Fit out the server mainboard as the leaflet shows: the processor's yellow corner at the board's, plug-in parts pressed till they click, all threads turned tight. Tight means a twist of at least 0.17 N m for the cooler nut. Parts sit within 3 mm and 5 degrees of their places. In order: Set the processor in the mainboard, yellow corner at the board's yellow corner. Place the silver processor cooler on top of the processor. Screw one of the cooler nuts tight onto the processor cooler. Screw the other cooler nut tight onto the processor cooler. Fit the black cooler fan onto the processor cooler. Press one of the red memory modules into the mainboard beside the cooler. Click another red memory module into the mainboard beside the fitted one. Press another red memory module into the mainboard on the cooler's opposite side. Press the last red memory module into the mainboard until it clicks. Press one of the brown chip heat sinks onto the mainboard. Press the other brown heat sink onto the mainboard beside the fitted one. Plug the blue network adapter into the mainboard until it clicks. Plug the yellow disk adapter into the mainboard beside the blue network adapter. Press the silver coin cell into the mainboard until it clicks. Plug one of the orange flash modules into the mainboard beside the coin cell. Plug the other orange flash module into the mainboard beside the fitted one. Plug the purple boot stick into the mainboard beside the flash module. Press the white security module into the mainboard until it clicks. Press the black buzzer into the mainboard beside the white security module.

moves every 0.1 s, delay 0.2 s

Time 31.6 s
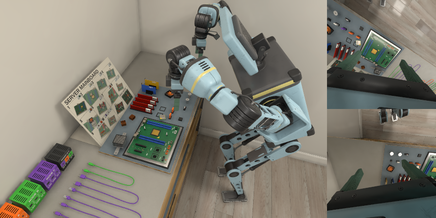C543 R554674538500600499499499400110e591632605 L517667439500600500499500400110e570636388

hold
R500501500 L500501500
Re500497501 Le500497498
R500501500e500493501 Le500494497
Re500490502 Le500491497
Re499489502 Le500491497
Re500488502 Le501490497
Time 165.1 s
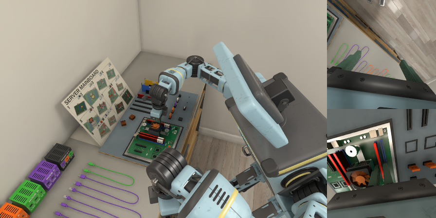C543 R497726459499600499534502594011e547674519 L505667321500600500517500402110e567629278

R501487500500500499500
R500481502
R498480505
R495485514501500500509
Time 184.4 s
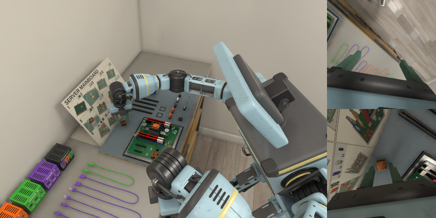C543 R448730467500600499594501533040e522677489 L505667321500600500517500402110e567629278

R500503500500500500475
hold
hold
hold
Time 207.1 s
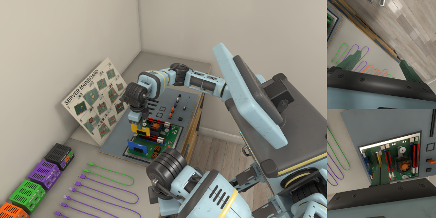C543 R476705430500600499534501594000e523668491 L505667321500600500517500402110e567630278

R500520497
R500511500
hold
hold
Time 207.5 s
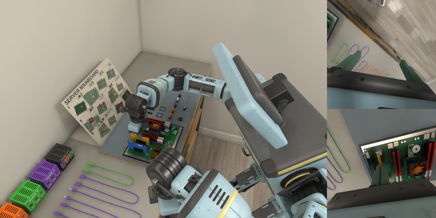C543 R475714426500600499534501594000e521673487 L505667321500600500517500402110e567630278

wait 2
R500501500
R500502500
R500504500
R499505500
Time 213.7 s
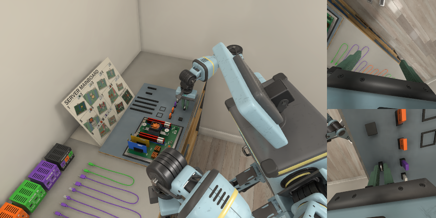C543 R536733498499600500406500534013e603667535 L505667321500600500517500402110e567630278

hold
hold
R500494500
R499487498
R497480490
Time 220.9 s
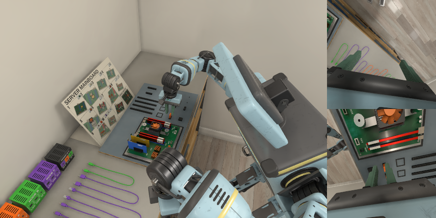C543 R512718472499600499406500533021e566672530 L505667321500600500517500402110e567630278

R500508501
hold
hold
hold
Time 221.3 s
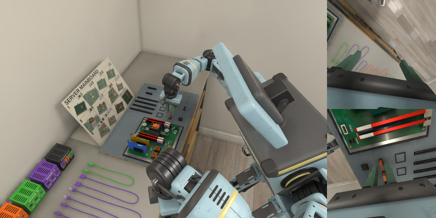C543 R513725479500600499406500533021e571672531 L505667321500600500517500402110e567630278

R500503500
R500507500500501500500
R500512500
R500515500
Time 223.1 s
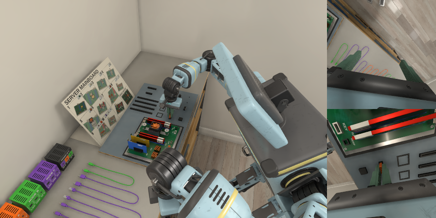C543 R513731479500600500406500534006e571673531 L505667321500600500517500402110e567630278

R497470468e472497490
R496475455
R495483446
R496491442
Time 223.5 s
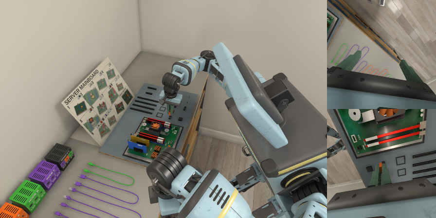C543 R513720474499600499406500534006e564672529 L505667321500600500517500402110e567630278

R495495442
R495498441e455498460
R495503441
R495508443
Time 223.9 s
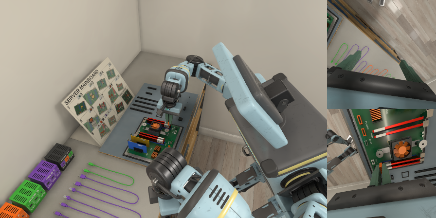C543 R510713446500600500406500534006e542673515 L505667321500600500517500402110e567630278

R496516451
R497521462
R498521477
R499517491
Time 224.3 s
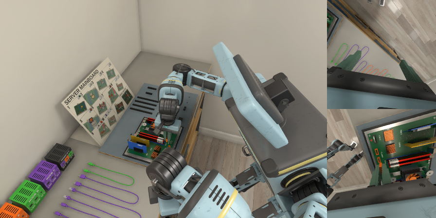C543 R508717422500600500406500534006e526674496 L505667320500600500517500402110e567629278

R500510499
hold
hold
hold
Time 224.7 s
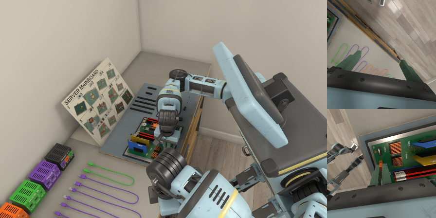C543 R508724416500600499406500534006e523678491 L505667321500600500517500402110e567629278

R500501500500499500500
R500503499
R501504499
R501505500
R500506500
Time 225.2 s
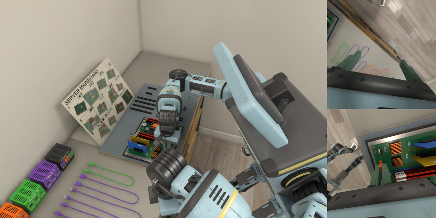C543 R508725416500600499406500534006e523678491 L505667321500600500517500402110e567629278

R500507500
R500507500
R500509500
R500509500
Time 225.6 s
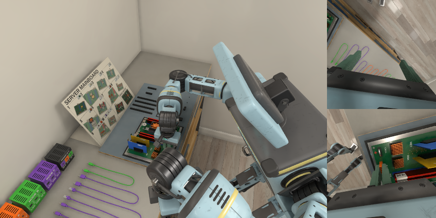C543 R508727416500600499406500534006e523679491 L505666321500600500517500402110e567629278

R500507500
R500505500
R500503500
R500500500
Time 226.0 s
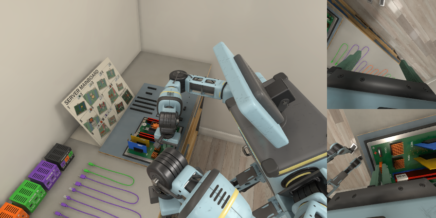C543 R508728416500600499406500534006e523680491 L505667321500600500517500402110e567629278

R500499500
R500498500
hold
hold
R500500500
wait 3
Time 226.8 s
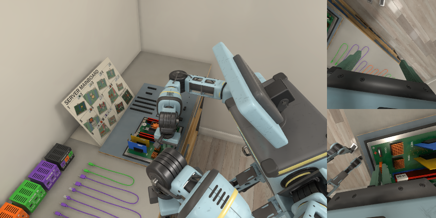C543 R508728416500600499406500534006e523680491 L505666321500600500517500402110e567629278

R500500500500500500510
R500500500500500500507
hold
hold
R500496500
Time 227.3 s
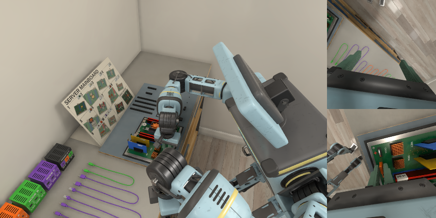C543 R508728416500600499406500534013e523680491 L505667321500600500517500402110e567629278

R500487501
R501480506
R502477516
R503480528500500500508
R505489542
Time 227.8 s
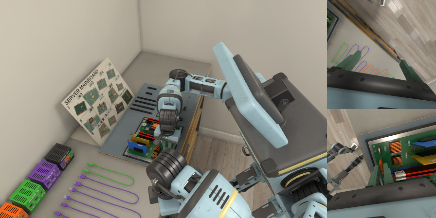C543 R508723417500600499406500533013e524677492 L505667321500600500517500402110e567629278

R506497553
R507500557
R507500558
R507500557
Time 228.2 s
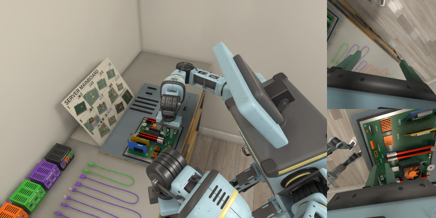C543 R510717434500600499406500533021e534675507 L505667321500600500517500402110e567629278

R507500558
R507500557
R507500557
R507500556
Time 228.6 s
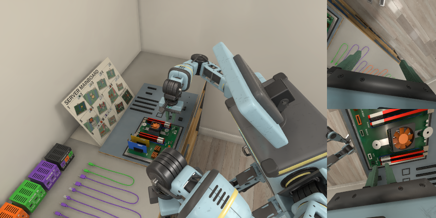C543 R513717457500600499406500533021e555673524 L505667321500600500517500402110e567629278

R506504550
R504512538
R502518525
R501518512
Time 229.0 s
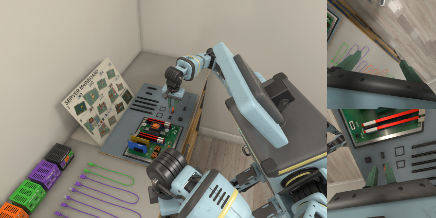C543 R516717482499600499406500533021e576670533 L505667321500600500517500402110e567629278

R501514504
R500507500
hold
hold
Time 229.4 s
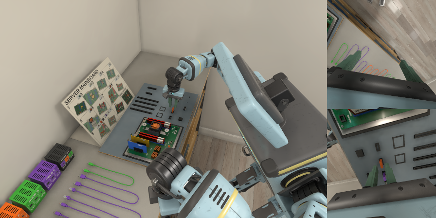C543 R517724491499600499406500533021e582669534 L505667321500600500517500402110e567629278

R500503500
R500507500
R500513500
R500515500
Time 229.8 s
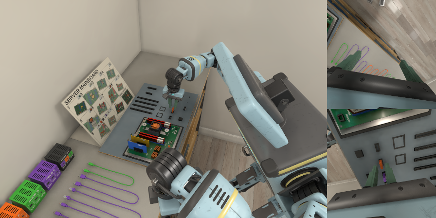C543 R517726491499600499406499533021e582669534 L505667321500600500517500402110e567629278

R500511500
hold
hold
R500500500500501500479
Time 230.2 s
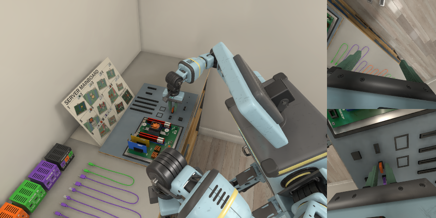C543 R517731491499600500406500533021e581669534 L505667321500600500517500402110e567629278

hold
hold
hold
R500500500
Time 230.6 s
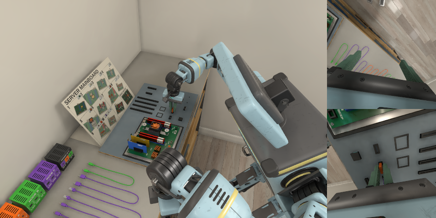C543 R517732491499600500406500534007e581669534 L505667321500600500517500402110e567629278

hold
hold
R500493500
R500485498
R499476491
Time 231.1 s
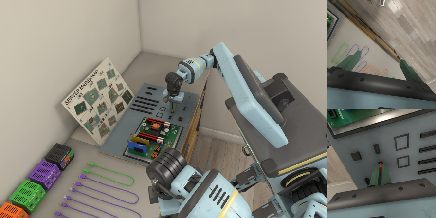C543 R517732491499600500406500534006e581669534 L505667321500600500517500402110e567629278

R498469481
R497471465
R495477451
R494484443e449505482
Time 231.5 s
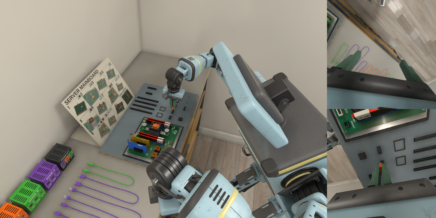C543 R517722487499600499406499534006e579669533 L505667321500600500517500402110e567629278

R494490440e445502474
R494495439e446502470
R494500439e447505464
R494503439e450503459
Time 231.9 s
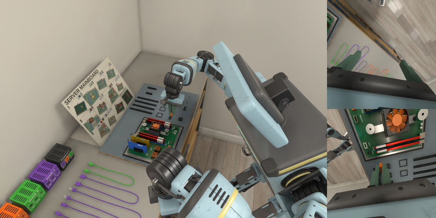C543 R514714463500600500406500534006e557672526 L505667321500600500517500402110e567629278

R494507440
R494514447
R496522457
R498522474
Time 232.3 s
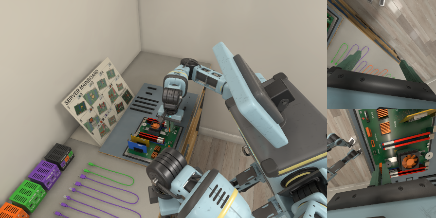C543 R512715436500600500406500534006e535673508 L505667321500600500517500402110e567629278

R499518490
R500510498
hold
hold
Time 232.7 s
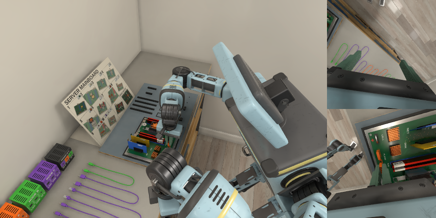C543 R510724423500600500406500534006e527678498 L505667321500600500517500402110e567629278

hold
R500501501500499500500
R500503501
R500505500
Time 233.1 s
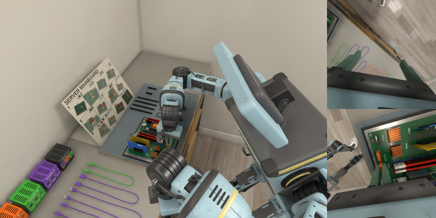C543 R510725423500600499406500534006e527679498 L505667321500600500517500402110e567629278

R500505500
R500506500
R500507500
R500507500
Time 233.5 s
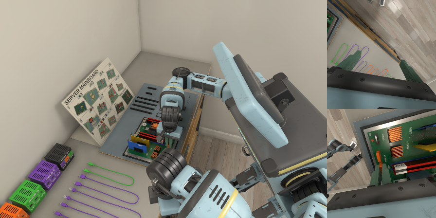C543 R510726423500600499406500533006e528679498 L505667321500600500517500402110e567629278

R500508500
R500508500
R500508500
R500506500
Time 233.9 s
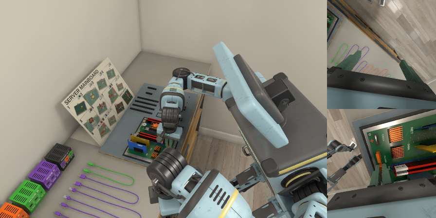C543 R510728423500600499406500534006e528680498 L505667321500600500517500402110e567629278

R500503500
R500501500
R500499500
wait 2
R500498500500500500510
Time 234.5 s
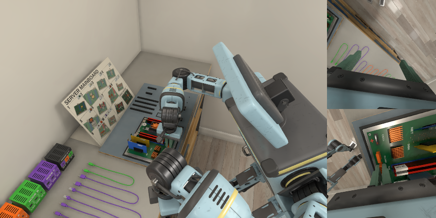C543 R510728423500600499406500533006e528680498 L505667321500600500517500402110e567629278

R500498500500500500507
hold
hold
R500496501
R500487502
